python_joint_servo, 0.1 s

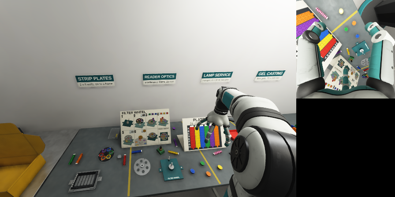R joints 32 2 101 0 78 -122, 442 -243 1145, 0 0 -100, 0 100 0, 149, tips 0 -83 147, 78 -25 147, 49 67 147, -49 67 147, -78 -25 147. Torso joints 625. Base. Head -6 27. Camera 32 177 1602, 89 -9 -45, -10 -100 0
arm.servo_j([0.567, 0.028, 1.755, -0.004, 1.359, -2.137])
arm.gripper.move(0.149)
arm.move_thumb(0.000, -0.083, 0.147)
arm.move_index(0.078, -0.025, 0.147)
arm.move_middle(0.049, 0.067, 0.147)
arm.move_ring(-0.049, 0.067, 0.147)
arm.move_little(-0.078, -0.025, 0.147)
torso.move(0.625)
base.move(0.000, 0.000, 0.000)
head.move(-0.097, 0.469)

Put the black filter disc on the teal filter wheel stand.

arm.servo_j([0.461, -0.005, 1.825, -0.001, 1.322, -2.032])
arm.gripper.move(0.132)
arm.move_thumb(0.000, -0.074, 0.147)
arm.move_index(0.068, -0.022, 0.147)
arm.move_middle(0.043, 0.059, 0.147)
arm.move_ring(-0.043, 0.059, 0.147)
arm.move_little(-0.068, -0.022, 0.147)
